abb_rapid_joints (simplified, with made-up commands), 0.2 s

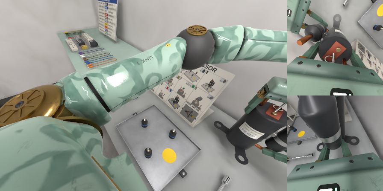R joints 66 24 -46 69 127 -86 138, 609 -60 115, -1 85 -53, 100 1 -1, 34. L joints 114 1 -97 52 139 -113 113, 610 12 224, 0 1 -100, -42 91 1, 89. Torso joints 242. Base. Head 54 43. Camera 161 67 520, 43 59 -69, 81 -59 0
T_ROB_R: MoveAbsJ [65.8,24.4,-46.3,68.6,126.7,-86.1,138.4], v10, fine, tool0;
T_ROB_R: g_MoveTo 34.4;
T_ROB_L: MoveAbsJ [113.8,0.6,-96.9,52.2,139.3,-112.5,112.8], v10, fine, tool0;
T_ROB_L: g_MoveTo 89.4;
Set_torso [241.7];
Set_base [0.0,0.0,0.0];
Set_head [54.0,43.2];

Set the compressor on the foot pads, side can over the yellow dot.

T_ROB_R: MoveAbsJ [67.6,26.3,-46.2,74.1,127.8,-85.6,143.1], v200, fine, tool0;
T_ROB_R: g_MoveTo 33.1;
T_ROB_L: MoveAbsJ [117.3,0.4,-96.1,53.2,143.4,-115.6,115.3], v200, fine, tool0;
T_ROB_L: g_MoveTo 79.4;
Set_torso [243.0];
